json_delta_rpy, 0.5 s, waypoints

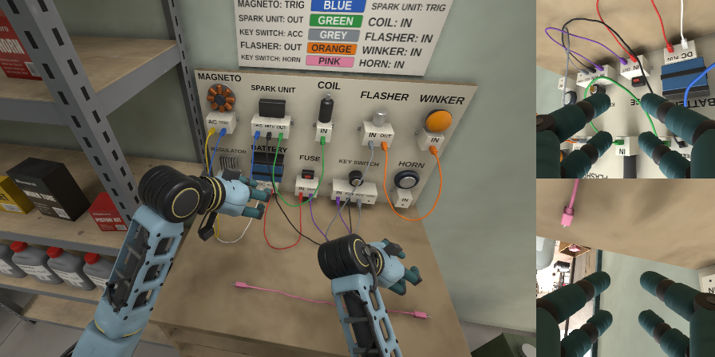R 437 -293 939, 27 -74 -61, 94 34 0, 23, tips 19 -20 131, 19 19 131, -19 19 131, -19 -20 131. L 533 26 1067, 60 -51 -62, 64 77 0, 23, tips 19 20 131, 19 -20 131, -19 -19 131, -19 19 131. Base. Head 0 41. Camera 138 -1 1460, 75 0 -66, 0 -100 0

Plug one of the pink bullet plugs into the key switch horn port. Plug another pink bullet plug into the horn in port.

{"right": {"position": {"x": 0.0, "y": 0.5, "z": 0.2}, "rotation": {"roll": -0.1, "pitch": 0.0, "yaw": 0.0}, "grip": 0.21, "thumb": {"thumb_x": 0.0, "thumb_y": -0.8, "thumb_z": -0.2}, "index": {"index_x": 0.0, "index_y": 1.0, "index_z": -0.4}, "middle": {"middle_x": 0.0, "middle_y": 0.3, "middle_z": 0.1}, "ring": {"ring_x": 0.0, "ring_y": -0.3, "ring_z": 0.1}}, "left": {"position": {"x": 0.0, "y": 0.6, "z": 0.1}, "rotation": {"roll": -0.5, "pitch": -0.3, "yaw": 0.2}, "grip": 0.22, "thumb": {"thumb_x": 0.0, "thumb_y": 0.7, "thumb_z": 0.1}, "index": {"index_x": 0.0, "index_y": 0.1, "index_z": -0.1}, "middle": {"middle_x": 0.0, "middle_y": 0.3, "middle_z": 0.0}, "ring": {"ring_x": 0.0, "ring_y": 0.3, "ring_z": 0.1}}, "base": {"forward": -17.6, "left": -8.3, "turn_left": -8.8}, "head": {"pan": 0.1, "tilt": -0.1}}
